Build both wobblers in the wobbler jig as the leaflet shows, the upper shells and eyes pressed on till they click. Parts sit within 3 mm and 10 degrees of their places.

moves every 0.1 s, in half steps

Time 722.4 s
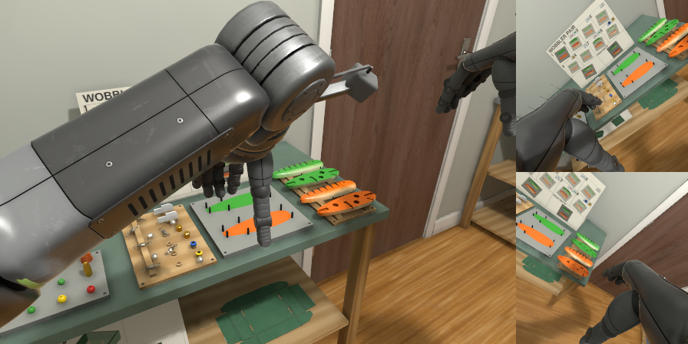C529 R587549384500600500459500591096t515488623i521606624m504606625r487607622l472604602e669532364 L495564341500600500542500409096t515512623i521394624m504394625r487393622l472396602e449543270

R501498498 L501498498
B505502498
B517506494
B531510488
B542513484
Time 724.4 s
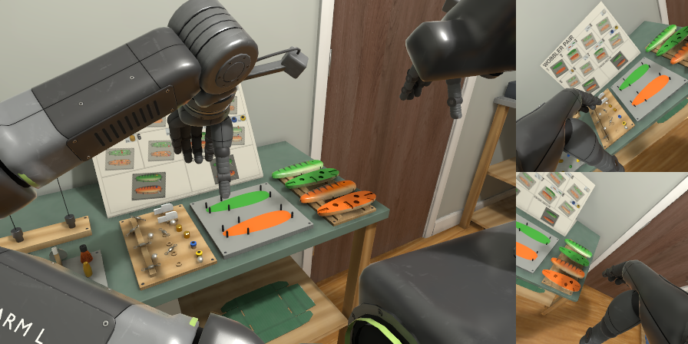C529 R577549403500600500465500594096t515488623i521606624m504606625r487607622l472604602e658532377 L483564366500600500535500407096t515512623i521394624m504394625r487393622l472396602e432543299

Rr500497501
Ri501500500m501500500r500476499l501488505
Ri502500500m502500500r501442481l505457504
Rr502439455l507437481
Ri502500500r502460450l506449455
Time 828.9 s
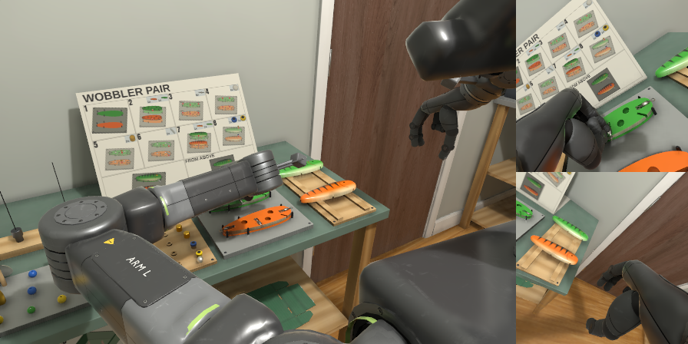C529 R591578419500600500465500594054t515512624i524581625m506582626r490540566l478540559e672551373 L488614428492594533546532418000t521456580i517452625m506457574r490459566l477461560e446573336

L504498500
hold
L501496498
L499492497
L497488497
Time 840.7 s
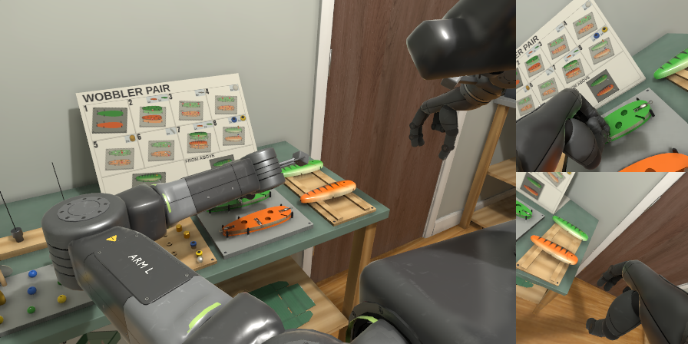C529 R591578419500600500465500594054t515512624i524581625m506582626r490540566l478540559e672551373 L489613428492594532546532417000t521456580i517452625m506457574r490459566l477461560e447572336

hold
hold
hold
L502488501500504500500
L505478504500510500500
L509478509500526500500
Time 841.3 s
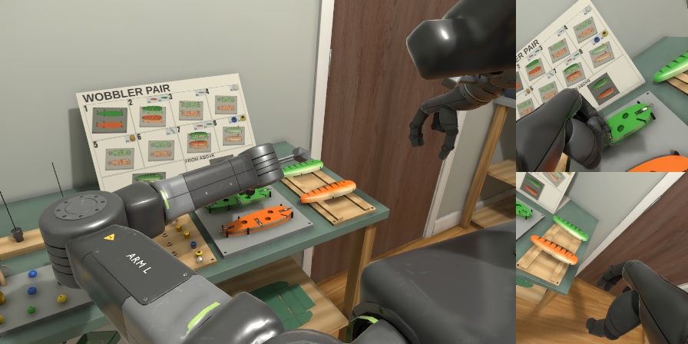C529 R591578419500600500465500594054t515512624i524581625m506582626r490540566l478540559e672551373 L489611429493594532545532416000t521456580i517452625m506457574r490459566l477461560e447571336

L512486512500544500500e481490478
L515494516501556498500e479492475
L516498518501562498500e483492479
L518500519501564498500
L518498519501564498500
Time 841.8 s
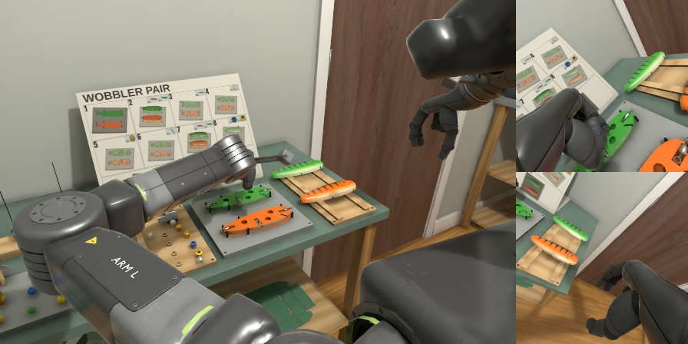C529 R591578419500600500465500594054t515512624i524581625m506582626r490540566l478540559e672551373 L494610433507595532505531405000t521456580i517452625m506457574r490459566l477461560e443568331

L516496518501558498500
L514496517503550499500
L514496517503546499500
L515498516502548501500e524554529
L515500516500550500500
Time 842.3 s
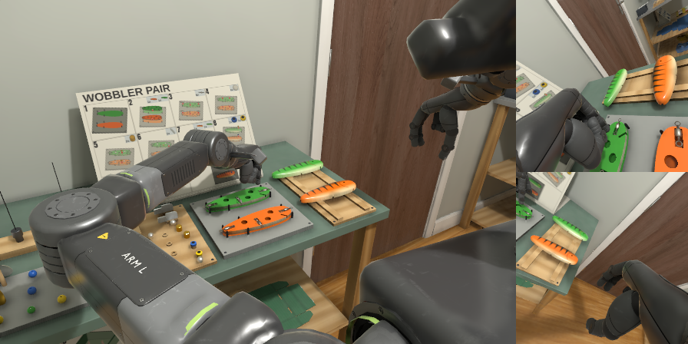C529 R591578419500600500465500594054t515512624i524581625m506582626r490540566l478540559e672551373 L498609438521594525461532414000t521456580i517452625m506457574r490459566l477461560e446571335

L515504516501552498500
L515504516503552499500
L511510510503542499500
L507512503500526500500
L503508499500514500500
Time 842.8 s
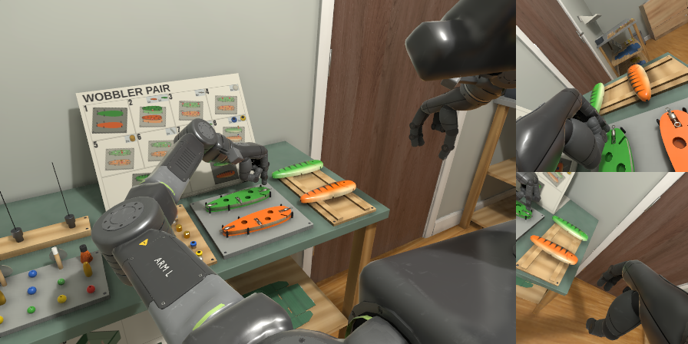C529 R591578419500600500465500594054t515512624i524581625m506582626r490540566l478540559e672551373 L502612442531594514429532438000t521456580i517452625m506457574r490459566l477461560e459580346

hold
hold
L499494497499498506500
L501490498496498514500
L503484499492498516500
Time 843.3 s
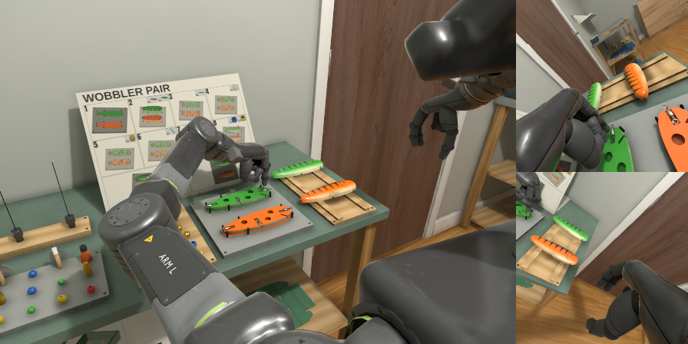C529 R591578419500600500465500594054t515512624i524581625m506582626r490540566l478540559e672551373 L502612442528595513427530439000t521456580i517452625m506457574r490459566l477461560e460579347

L503484499492500518500
L503482499489500524500
L503482499487498527500
L504480500489498528500
L503482499492498523500
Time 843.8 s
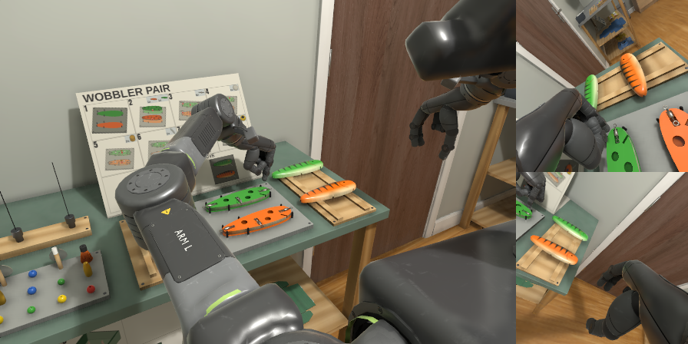C529 R591578419500600500465500594054t515512624i524581625m506582626r490540566l478540559e672551373 L503608442509600503423509436000t521456580i517452625m506457574r490459566l477461560e466569352

L501488498494500513500
L499494497497500505500
L497498497
hold
hold
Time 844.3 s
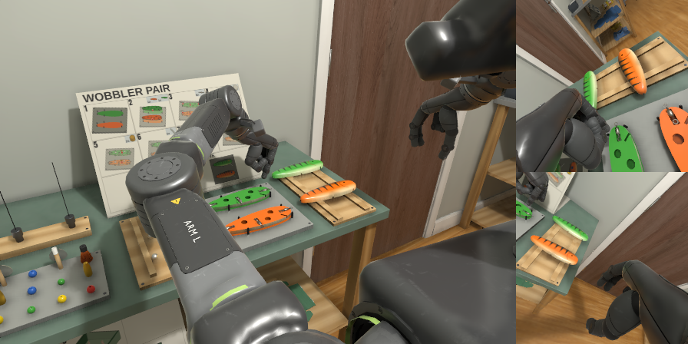C529 R591578419500600500465500594054t515512624i524581625m506582626r490540566l478540559e672551373 L503607442500600500423500436000t521456580i517452625m506457574r490459566l477461560e468566353

Lt500500502i500497501
Lt499501516i498483504
Lt497518537i498468504
Lt495546541i498451499l501500500
Lt496552527i500461497
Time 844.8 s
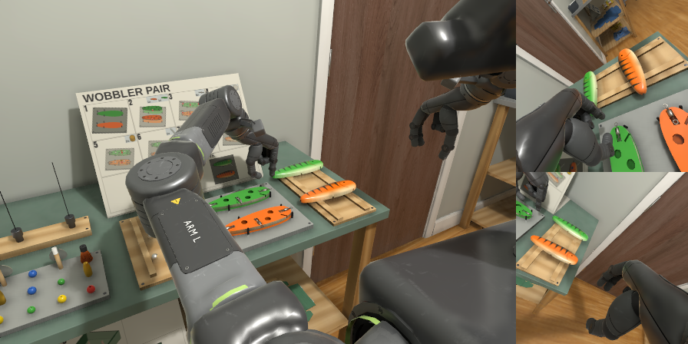C529 R591578419500600500465500594054t515512624i524581625m506582626r490540566l478540559e672551373 L503607442500600500423500436031t517482622i515415628m506457574r490459566l478461560e468566353

Lt497538508l501500500
Lt499517499
Lt500507498i500490497
Lt500504499
hold
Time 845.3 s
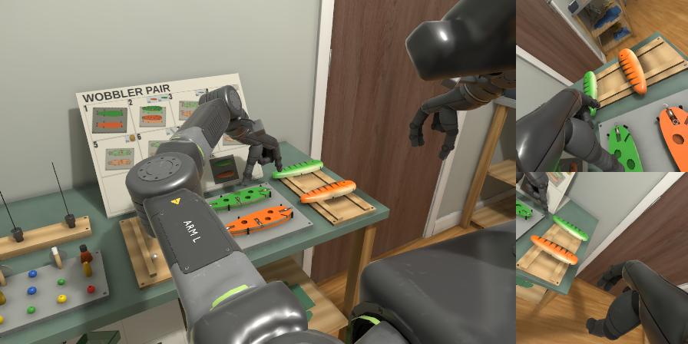C529 R591578419500600500465500594054t515512624i524581625m506582626r490540566l478540559e672551373 L503607442500600500423500436070t516511623i516397625m506457574r490460566l478461560e468566353

hold
hold
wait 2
L498496495t500497501i500501500
L494488484t500490501i500506501e487490494
L486478469t500485501i500511501e467486480
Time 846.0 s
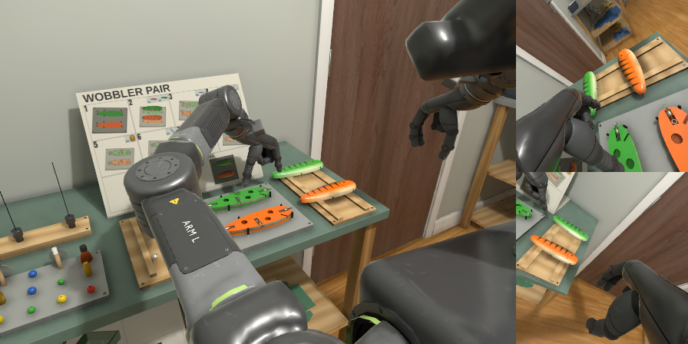C529 R591578419500600500465500594054t515512624i524581625m506582626r490540566l478540559e672551373 L502606441500600500423500436065t515509624i516400626m506457574r490460566l478461560e467566352

L470478442t500487499i500509500e434490456
L456488415500502500500t499490495e413500435
L447496400t500490488i500507491e408504422
L445498395t500489484i499510485e414504414
L446500393t501491487i500511483e423504409
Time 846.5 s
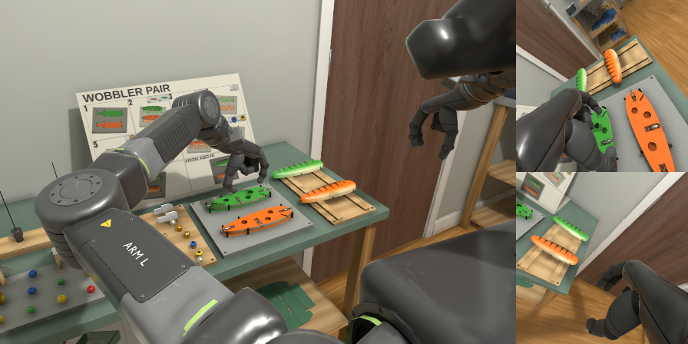C529 R590578419500600500465500594054t515512624i524581625m506582626r490540566l478540559e672551373 L491604420500600501423500437036t516488614i515417619m506457574r490460566l478461560e446565335

L445498395498502499500t501490492i501509489
L446500393t501490497i502510495
L445502395t500494499i501510499
L445506395498502499500t500497500i500505500
L447516400t501495500i501505500
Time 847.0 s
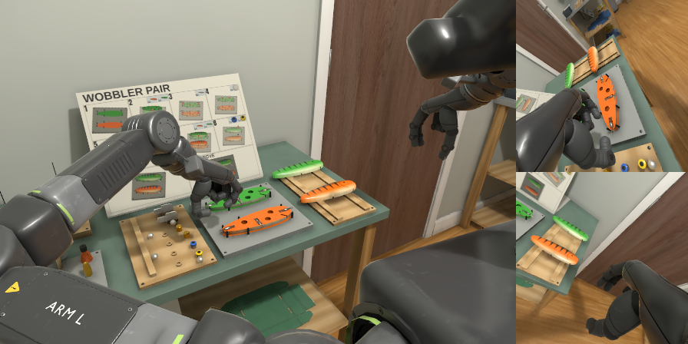C529 R591578419500600499465500594054t515512624i524581625m506582626r490540566l478540559e672551373 L477604393500600500422500437018t516476606i517431608m506457574r490460566l478461560e430567309

L458542419t500502499i500502499l500500499e475516416
L472566443498502499500t500504500i500502500l501500500e486518440
L485566471t500499500i500501500
L496548489
L501526498
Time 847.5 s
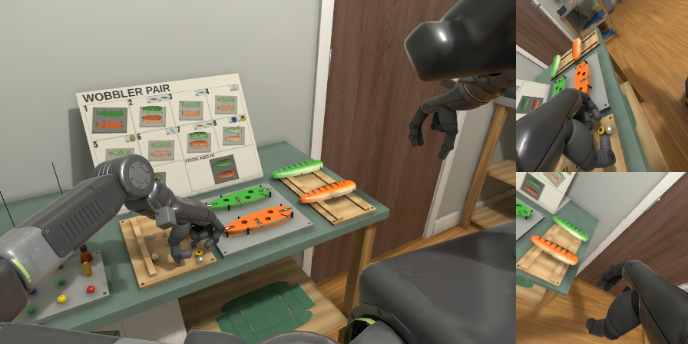C529 R590578419500600500465500594054t515512624i524581625m506582626r490540566l478540559e672551373 L471618381500600500421500438015t517475607i517433608m506457574r490460566l479461560e427572295

Lt500500499i500502500
Lt500498499i500504499m500500498r500500498l500500498
Lt500499500i500501500m500499500r499500500l499500500
Lt500497500i500502499m500500499r500500499l500500499
Lt501499501i500498501m500500502r500500501l500500501
Li500499500r500500501
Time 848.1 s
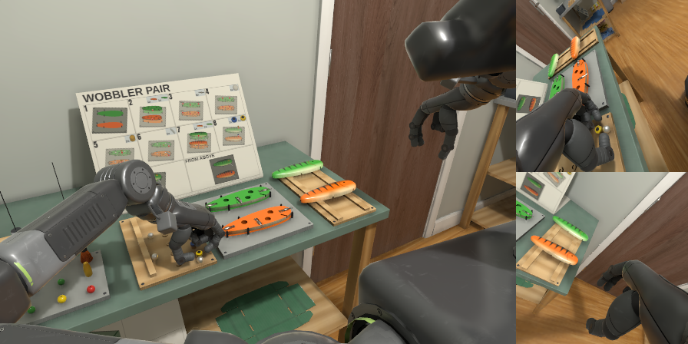C529 R590578419500600500465500594054t515512624i524581625m506582626r490540566l478540559e672551373 L471619381500600500421500438011t517472606i518435608m506457573r490460565l479461559e427572295

Lt500501500
L502498501
hold
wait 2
L500506496
L500516496
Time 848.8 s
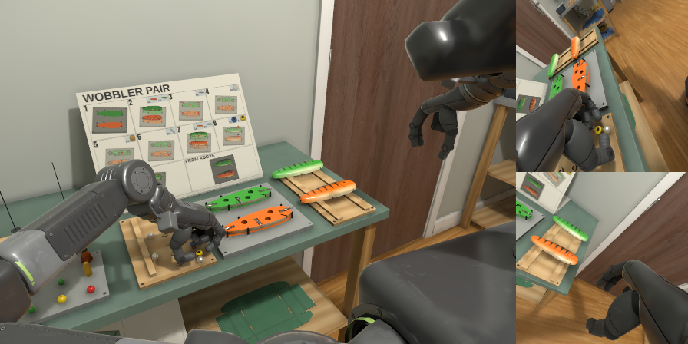C529 R590578419500600500465500594054t515512624i524581625m506582626r490540566l478540559e672551373 L471620381500600500421500438012t517472606i518434608m506457574r490460566l479461560e427572295

L500518496
L501514498
hold
L501502498
hold
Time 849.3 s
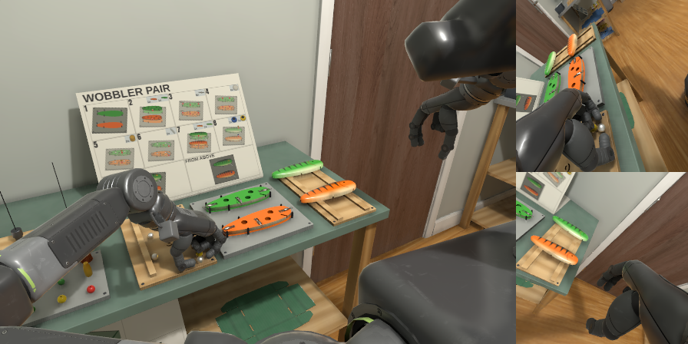C529 R590578419500600500465500594054t515512624i524581625m506582626r490540566l478540559e672551373 L471623381500600500421500438012t517472606i518434608m506457574r490460566l479461560e427573295

hold
hold
Lt500495500i500505500
hold
hold
Li500505500
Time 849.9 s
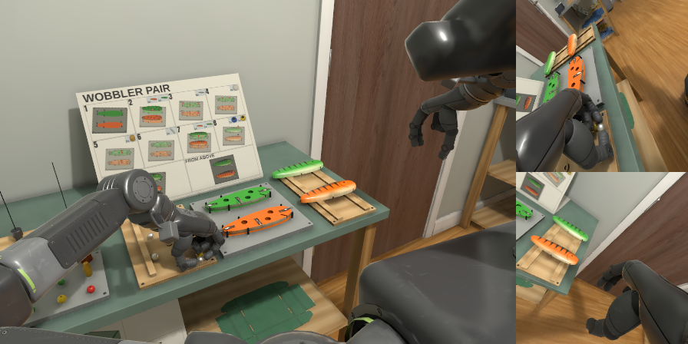C529 R590578419500600500465500594054t515512624i524581625m506582626r490540566l478540559e672551373 L471623380500600500421500438006t517468606i518438608m506457574r490460566l479461560e427573295

Lt500499500i500505500
Lt500499500
Lt500497500i500505500
Lt500500499i500501499
Lt501499499i501502498m500500498r500500498l500500498
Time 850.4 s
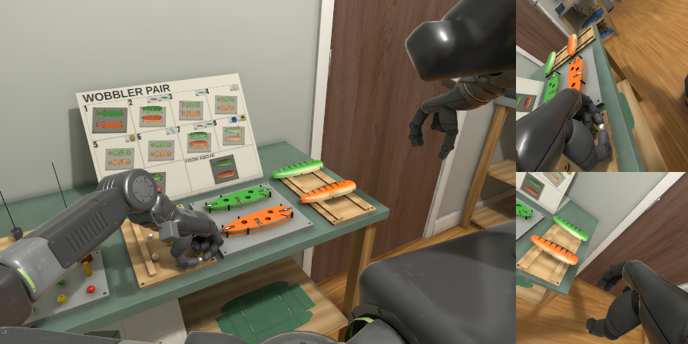C529 R590578419500600500465500594054t515512624i524581625m506582626r490540566l478540559e672551373 L471623380500600500421500438003t517467606i518442608m506457574r490460566l479461560e427573295

Lt501498499i501503498m500500497r500500497
Lm500500497l501500497
Lm500500497r500500497
Lt500498499m500500497r500499498l501499498
Lr500499498
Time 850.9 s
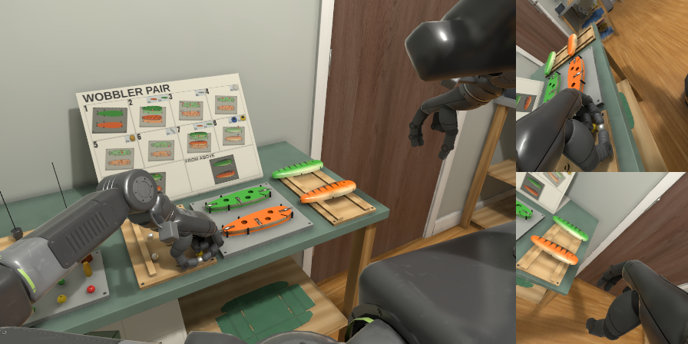C529 R590578419500600500465500594054t515512624i524581625m506582626r490540566l478540559e672551373 L471623380500600500421500438002t518467606i519443608m506457569r490459562l479460556e427573295

hold
L500496500
L500486500
L502474501
L508458506502498501500
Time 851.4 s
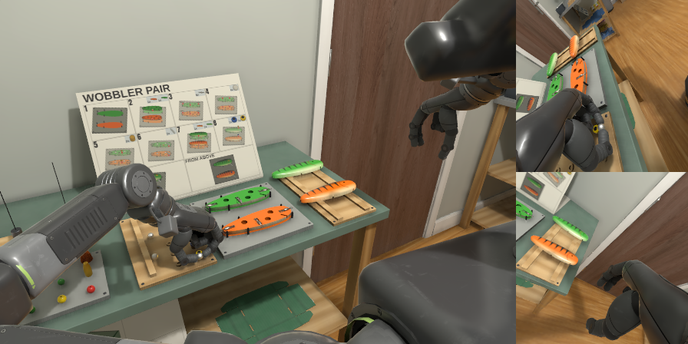C529 R590578419500600500465500594054t515512624i524581625m506582626r490540566l478540559e672551373 L471620381500600500422500438002t518466606i519443608m506457569r490459561l479460556e427573295

L516448518500494500500
L533456542500490500500
L551472566500488500500e517482572
L561488577500486500500e525484584
L561496577500486500500e530490582
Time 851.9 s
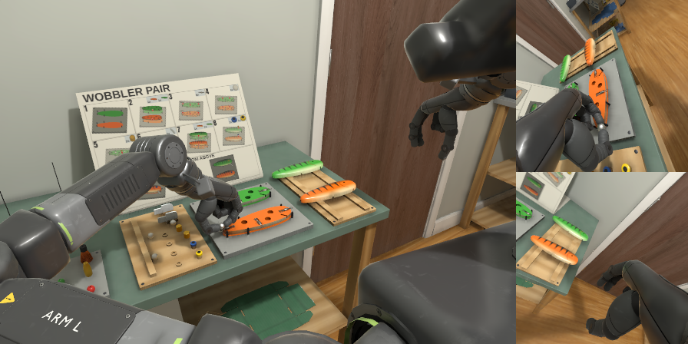C529 R590578419500600500465501594054t515512624i524581625m506582626r490540566l478540559e672552373 L482613396500600499428500431002t518466606i519443608m506457569r490459561l479460556e430569309

L558502571502488501500e533496575
L551508561502490501500e533500566
L532518539502492501500e521506541
L516522518e510510520
L505514504
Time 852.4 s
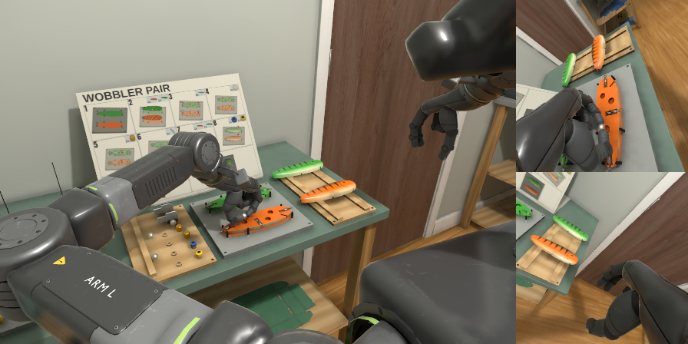C529 R591578419500600499465500594054t515512624i524581625m506582626r490540566l478540559e672551373 L492616407500600499433499426002t518466606i519443608m506457569r490459561l479460556e437569323

hold
L499498497
hold
hold
L498504499500498500500
L500510500
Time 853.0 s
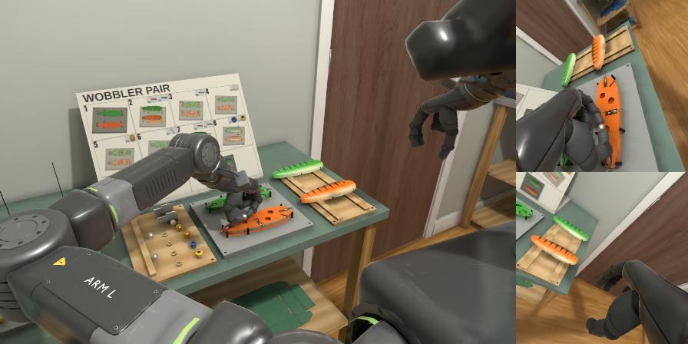C529 R591578419500600500465500594054t515512624i524581625m506582626r490540566l478540559e672551373 L491617408500600500433500426002t518466606i519443608m506457569r490459561l479460556e437570323

L501510498
L501506498
L499502497
hold
hold
